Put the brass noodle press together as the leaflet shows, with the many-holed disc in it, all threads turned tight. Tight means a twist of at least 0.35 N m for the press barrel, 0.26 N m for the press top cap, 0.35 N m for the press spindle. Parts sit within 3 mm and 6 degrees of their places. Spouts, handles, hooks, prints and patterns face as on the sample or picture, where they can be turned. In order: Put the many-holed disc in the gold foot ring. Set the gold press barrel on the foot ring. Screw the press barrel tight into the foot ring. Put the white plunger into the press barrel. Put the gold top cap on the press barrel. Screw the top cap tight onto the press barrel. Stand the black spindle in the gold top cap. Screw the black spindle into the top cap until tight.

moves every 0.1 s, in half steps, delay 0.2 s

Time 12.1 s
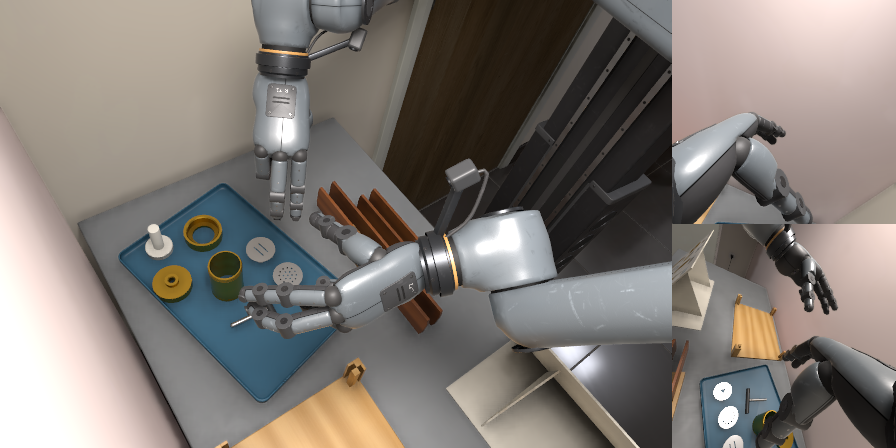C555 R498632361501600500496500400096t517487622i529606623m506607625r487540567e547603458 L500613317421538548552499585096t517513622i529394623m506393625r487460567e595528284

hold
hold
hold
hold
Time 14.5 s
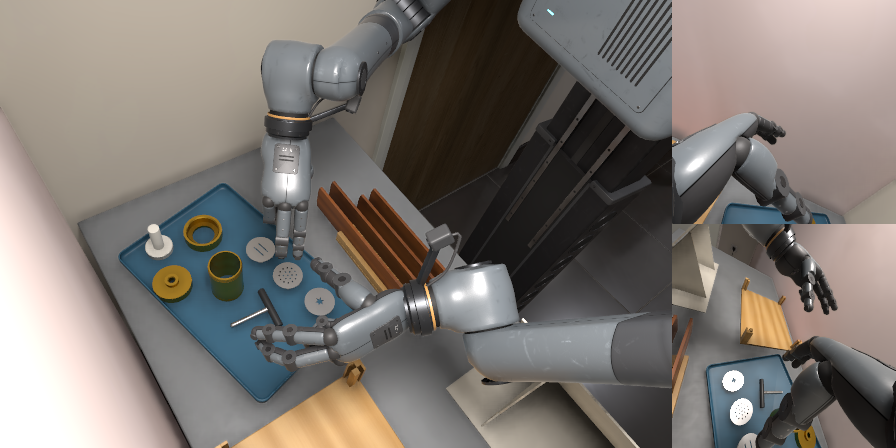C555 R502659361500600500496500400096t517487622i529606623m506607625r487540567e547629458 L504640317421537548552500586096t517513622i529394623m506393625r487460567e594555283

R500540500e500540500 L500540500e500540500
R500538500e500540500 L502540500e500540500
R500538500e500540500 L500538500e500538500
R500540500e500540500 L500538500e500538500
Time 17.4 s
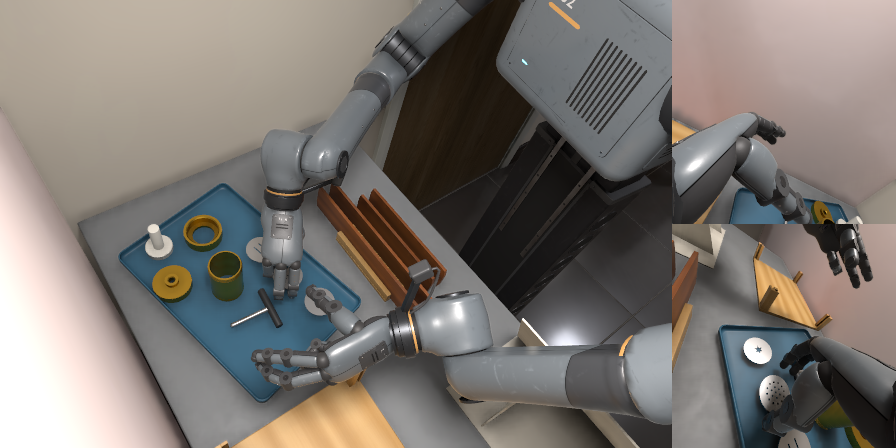C555 R502699361500600500496500400069t517504624i527589625m506590624r487540567e550651458 L504658317421537548552500586096t517513622i529394623m506393625r487460567e594574283

R500510500
R500510500
R500510500
R502510500
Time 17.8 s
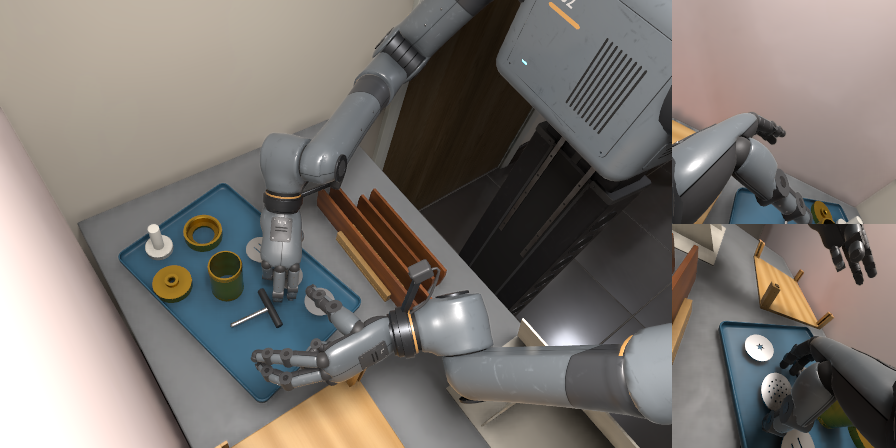C555 R501701361500600500496500400069t517504624i527589625m506590624r487540567e550651457 L504658317421537548552500586096t517513622i529394623m506393625r487460567e594574283

R502510500
R500500500
hold
hold
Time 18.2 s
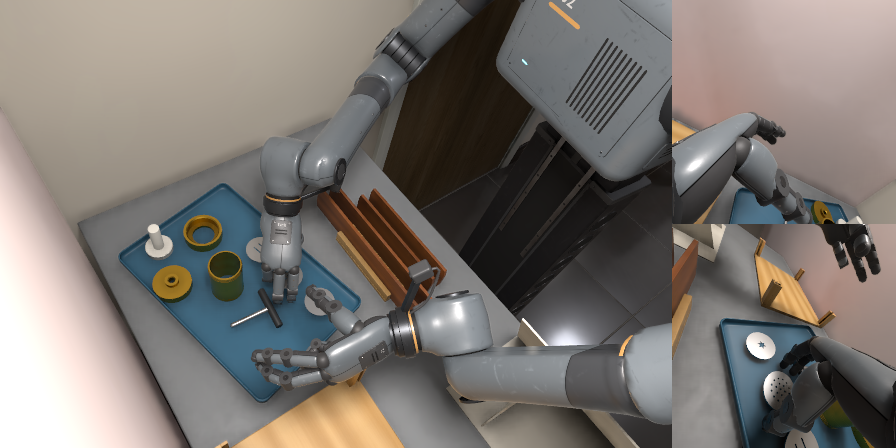C555 R501703361500600500496500400069t517504624i527589625m506589624r487540567e551651457 L504658317421537548552500586096t517513622i529394623m506393625r487460567e594574283

hold
hold
hold
R500498500i500499500m500498501
R500496500500498502500t500505500i499493500m500493501
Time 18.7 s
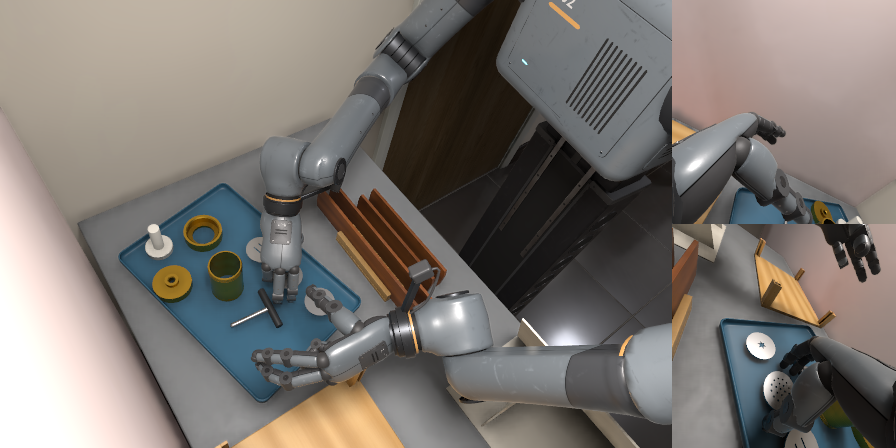C555 R501702361500600500496500400069t517504624i527589625m506590624r487540567e551651457 L504658317421537548552500586096t517513622i529394623m506393625r487460567e594574283

Rt500510500i499489500m500488500
R500498500500498500500t500510500i499489500m500488500
Rt500509500i499490500m500494500
R500500500t500497500i500500499m500495500
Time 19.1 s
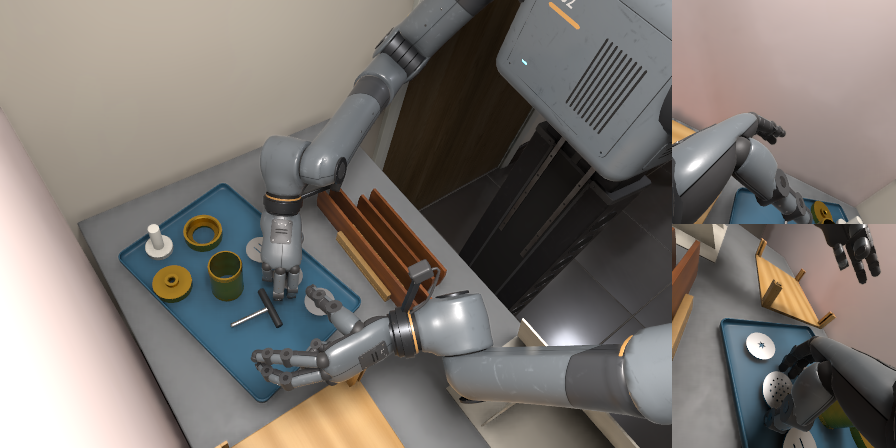C555 R501702361499600500497500400053t517511624i527581625m506580625r487540567e550651457 L504658317421537548552500586096t517513622i529394623m506393625r487460567e594574283

Rt500505499i500498499m500497498r500500499
Rt501513498i500495499m500495498r500500497
Rt501520497i499492499m500494498
Rt501517498i499491499r500500497
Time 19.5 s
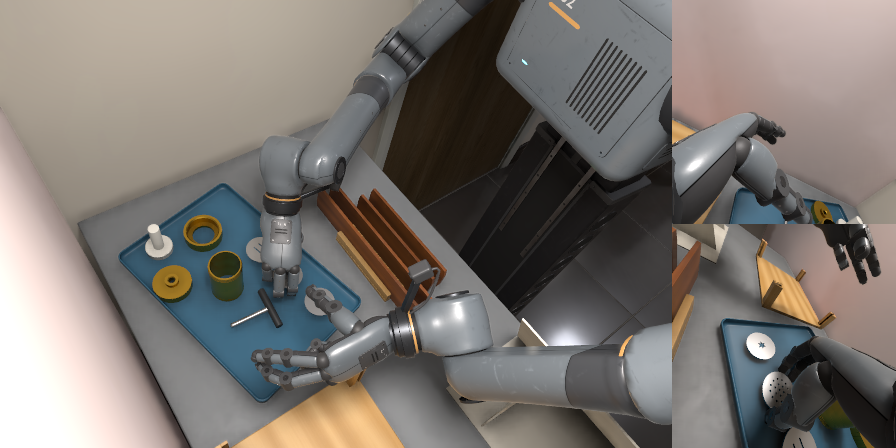C555 R501702361500600500498500400048t517512624i526578624m506576624r487540565e550651457 L504658317421537548552500586096t517513622i529394623m506393625r487460567e594574283

R500496500t501519497i499488499m500490498r500500497
R498478500r500500497
R494458502500504500500r500500497
R486436507500516500500t502516497i499489498m500491498r500500497
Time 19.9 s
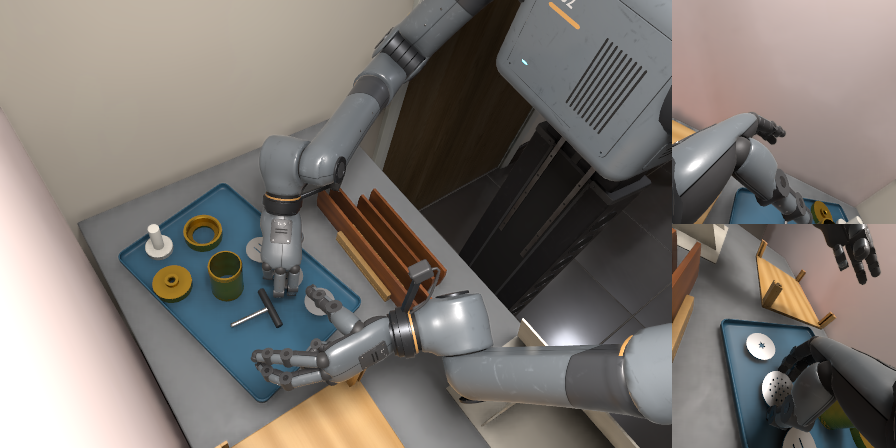C555 R501700361500600500498500400037t516519623i526574624m506571624r487540561e550651457 L504658317421537548552500586096t517513622i529394623m506393625r487460567e594574283

R475416513500526500500t502517497
R463414521500532500500t502518497r500501498
R451424524500534500500t502517497i499492499m500494499
R435450532500534500500t502513498i500494499m500496499r500501499
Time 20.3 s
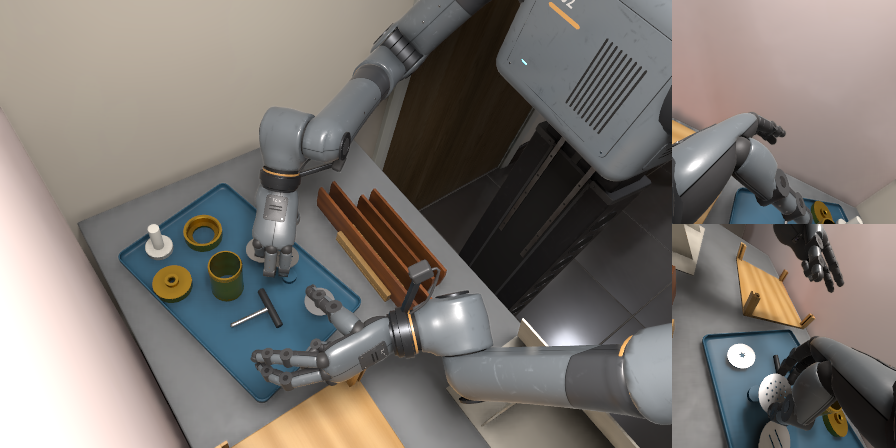C555 R497686363500600500484500401036t516518623i526572624m506569623r487540559e549650459 L504658317421537548552500586096t517513622i529394623m506393625r487460567e594574283

R421474537500534500500t502509499i500496500m500497500r500501499
R414492541500534500500t501507499i500497500m500498500r500501499
R414502543500532500500t501505499m500499500r500501500
R421522539500532500500t500503500i500498500m500499500r500500501
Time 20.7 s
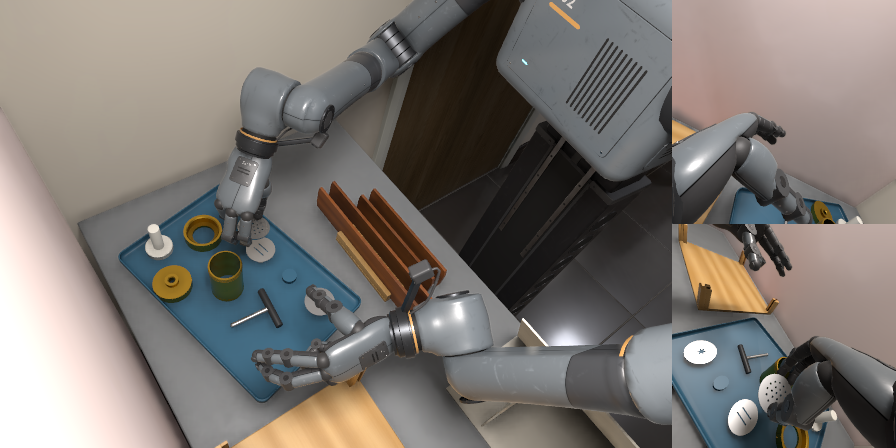C555 R480677371500600500456500410037t517518624i526573625m506570624r487542557e546649459 L504658317421537548552500586096t517513622i529394623m506393625r487460567e594574283

R429542533500534502500r500499503
R443564526502534502500t500502500r500499503
R459576519502532502500m500499500r500499504
R476564511500522502500t501501500
